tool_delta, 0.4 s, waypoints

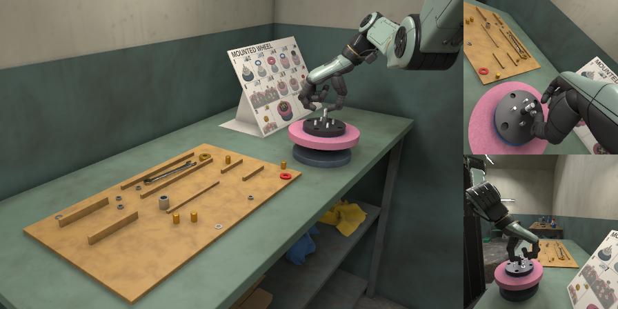R 258 366 1125, 0 100 0, -97 0 23, 13, tips 22 34 129, 23 79 131, 8 52 89, -13 49 79. Base. Camera 493, 0 41 91, 100 0 0

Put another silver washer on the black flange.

R562525480499501493501t500500500i500500500m500500500r500500500 B500500500
